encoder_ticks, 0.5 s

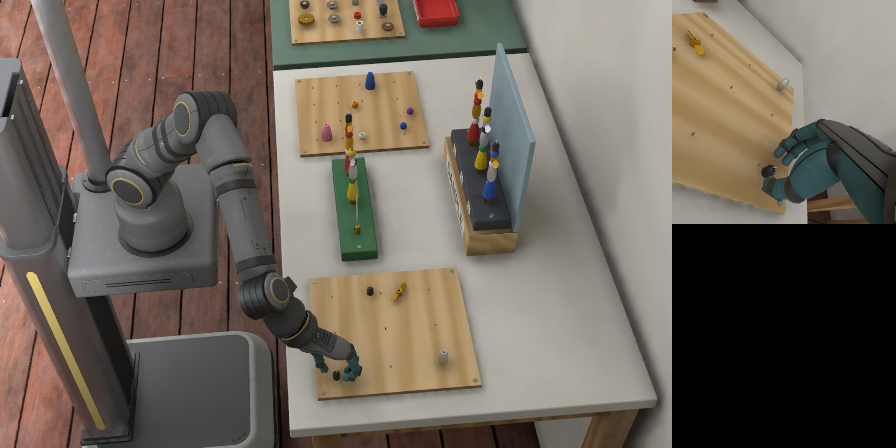R joints 23 36 -44 98 73 46 -86, 390 -385 26, 0 0 -100, 94 -35 0, 26, tips 13 21 105, 20 59 105, 5 59 105. Torso joints 491. Base. Camera 360 -1191 1286, 3 67 -74, 100 -8 -3
2311,2458,1545,3157,2882,2570,1075,26,13,21,105,20,59,105,5,59,105,491,0,0,2048

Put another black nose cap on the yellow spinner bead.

2321,2470,1560,3164,2904,2558,1052,11,13,30,105,20,51,105,5,52,105,492,0,0,2048
